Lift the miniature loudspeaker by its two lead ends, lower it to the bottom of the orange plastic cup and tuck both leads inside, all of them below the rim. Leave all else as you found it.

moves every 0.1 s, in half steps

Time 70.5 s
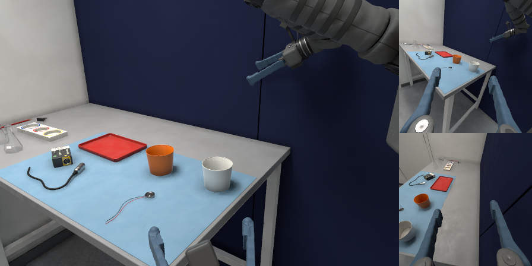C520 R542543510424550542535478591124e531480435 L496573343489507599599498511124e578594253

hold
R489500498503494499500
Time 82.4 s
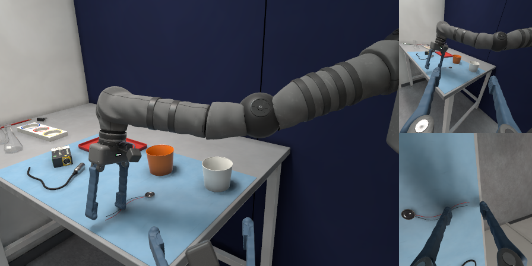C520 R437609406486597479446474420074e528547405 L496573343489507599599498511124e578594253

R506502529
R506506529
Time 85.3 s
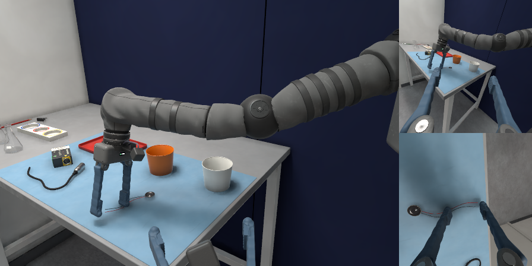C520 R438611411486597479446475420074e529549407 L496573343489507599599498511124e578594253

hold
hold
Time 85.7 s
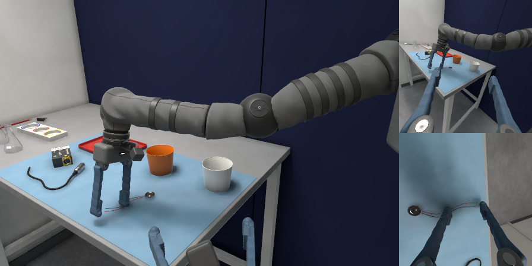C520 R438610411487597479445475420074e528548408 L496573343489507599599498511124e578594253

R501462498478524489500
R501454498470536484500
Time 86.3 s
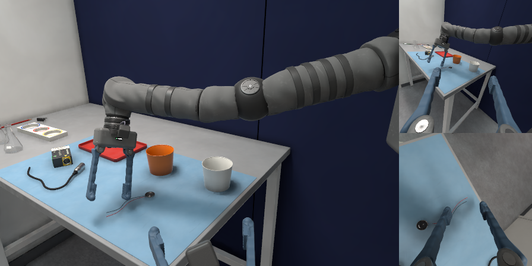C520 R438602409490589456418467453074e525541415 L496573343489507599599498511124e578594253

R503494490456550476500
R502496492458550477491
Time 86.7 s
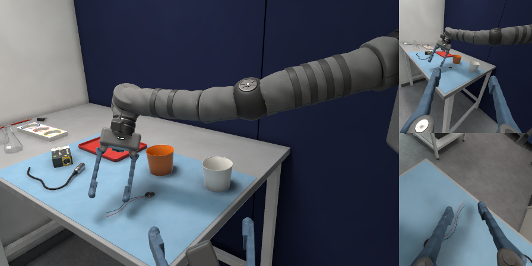C520 R439601408486578440405472486060e526542419 L496573343489507599599498511124e578594253

R503504490459552475500
R503508490458550477493
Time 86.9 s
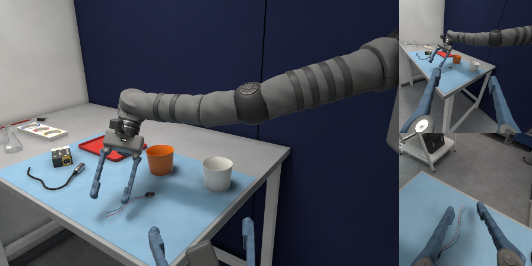C520 R439602407482572433402478503054e526544417 L496573343489507599599498511124e578594253

R502512492458550477500
R501516494458550477494
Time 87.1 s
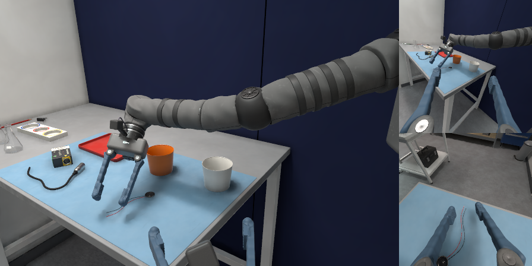C520 R439602407476565428403486519048e527547415 L496573343489507599599498511124e578594253

R500518496464544478500
R499514497471536482500
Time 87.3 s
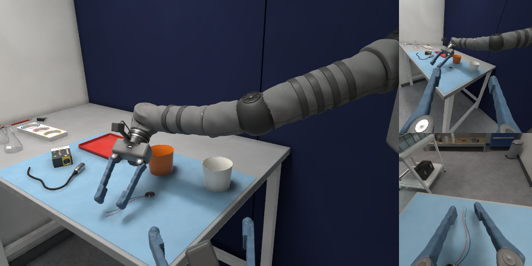C520 R439604406471559425406495533046e528549413 L496573343489507599599498511124e578594253

R500510500483522490500
hold
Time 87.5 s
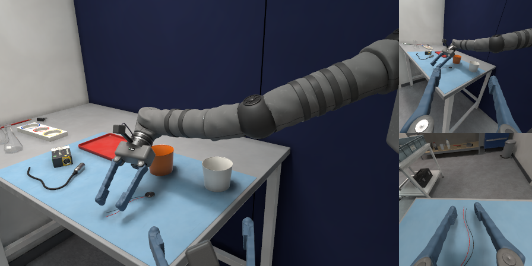C520 R439605406468557424408499538046e529550412 L496573343489507599599498511124e578594253

hold
hold
hold
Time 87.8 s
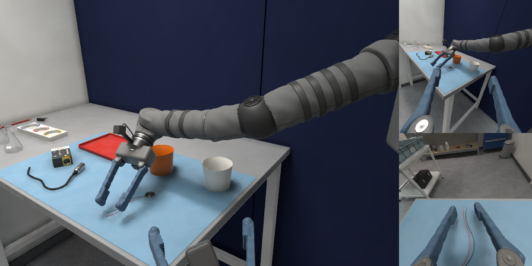C520 R439605406467556424408500539046e529551411 L496573343489507599599498511124e578594253

R504512498500500500492
R507522492500500500482
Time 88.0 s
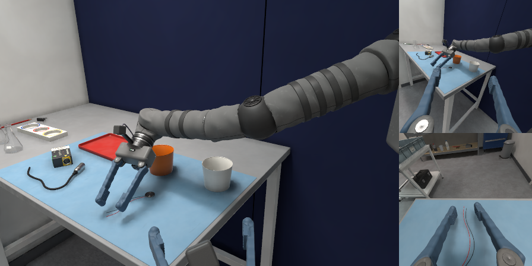C520 R439606406467556424408500539046e529551411 L496573343489507599599498511124e578594253

R507532492
R504532493
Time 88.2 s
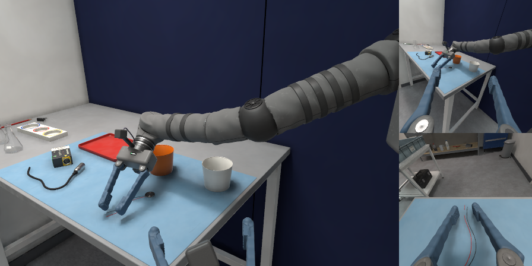C520 R440608405467556424408500539028e530552411 L496573343489507599599498511124e578594253

R504526498
hold
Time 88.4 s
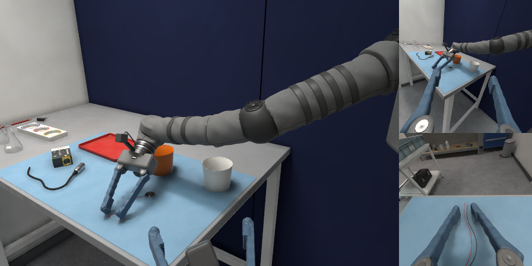C520 R440610405467556424408500539028e530553412 L496573343489507599599498511124e578594253

hold
R500500500500500500485
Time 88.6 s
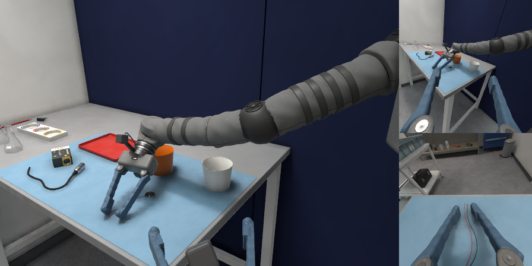C520 R440611405467556424408500539023e530554412 L496573343489507599599498511124e578594253

R498500499
hold
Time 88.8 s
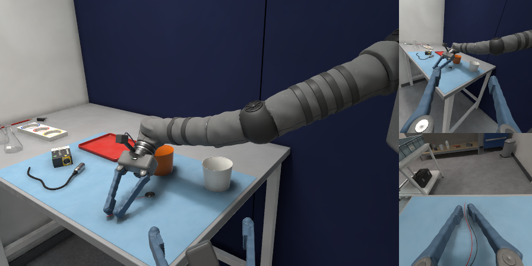C520 R440611405467556424408500539013e530554412 L496573343489507599599498511124e578594253

hold
R500500500
R500500500500500500487
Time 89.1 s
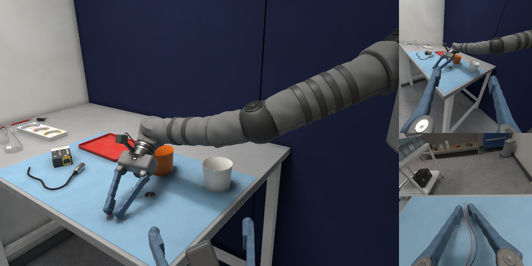C520 R440611405467556424408500539013e530554412 L496573343489507599599498511124e578594253

hold
hold
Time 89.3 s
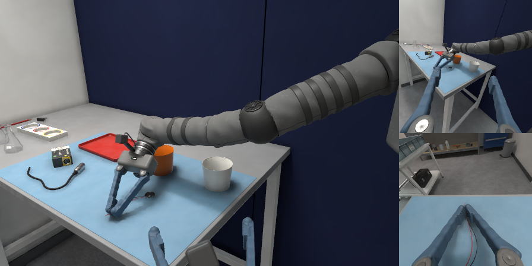C520 R440611405467556424408500539000e530554412 L496573343489507599599498511124e578594253

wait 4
R502492501
R502480504
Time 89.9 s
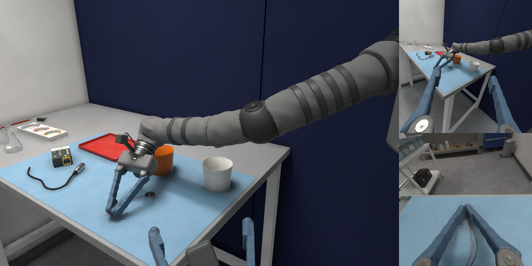C520 R440611405467556424408500539000e530554412 L496573343489507599599498511124e578594253

R506464509
R509454512
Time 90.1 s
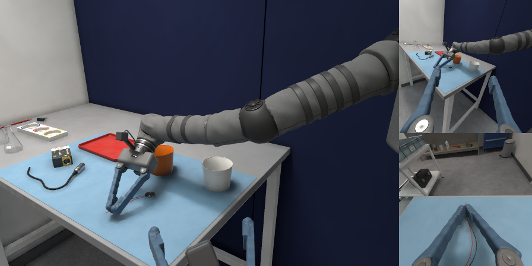C520 R440609405467556424408500539000e530553410 L496573343489507599599498511124e578594253

R513452517
R514456515
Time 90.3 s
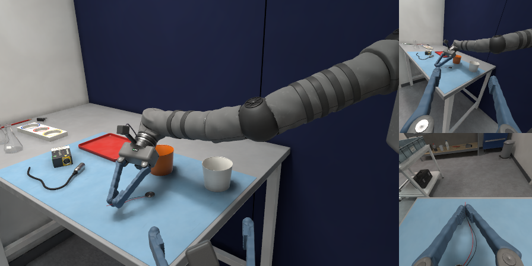C520 R441604407467556424408500540000e529551408 L496573343489507599599498511124e578594253

R511468513
hold
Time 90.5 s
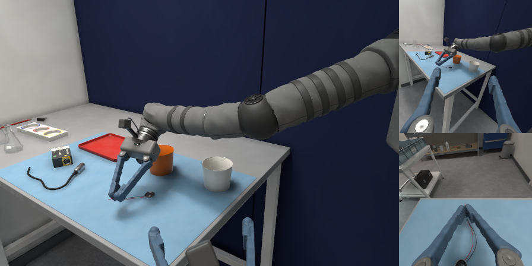C520 R442601408467556424408500540000e529549407 L496573343489507599599498511124e578594253

hold
hold
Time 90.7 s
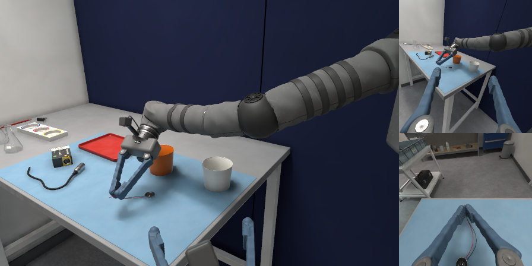C520 R443600408467556424408500540000e528548407 L496573343489507599599498511124e578594253

hold
R511474516
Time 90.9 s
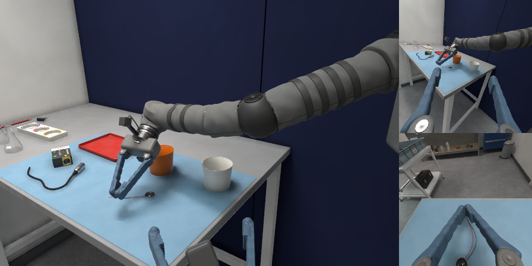C520 R443600408467556424408500539000e528548407 L496573343489507599599498511124e578594253

R524448533501500498500
R537420551
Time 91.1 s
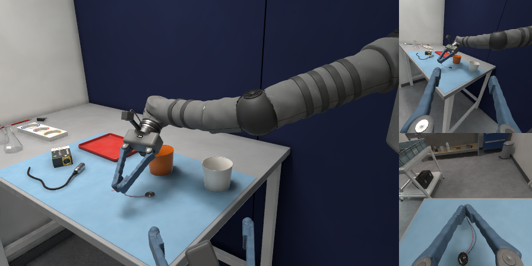C520 R445595411467556424408500540000e528546406 L496573343489507599599498511124e578594253

R545408557504500498500
R545400560
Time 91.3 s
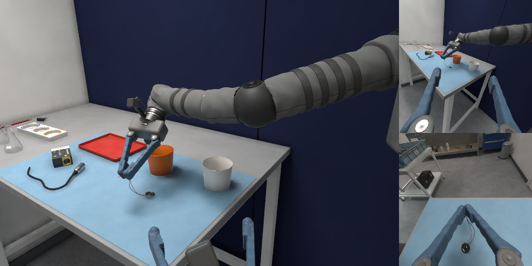C520 R448588416467557425408500540000e526541405 L496573343489507599599498511124e578594253

R545394557505498496500
R540392550505498496500
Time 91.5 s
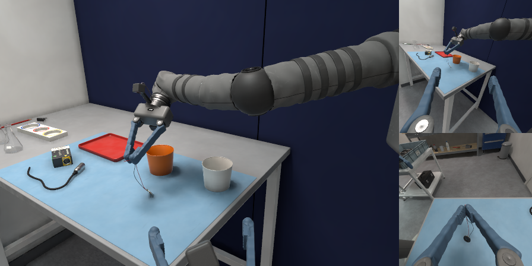C520 R452579421467558425408499540000e525534404 L496573343489507599599498511124e578594253

R532392543505498496500e487390506
R525396536505500496500e489388510
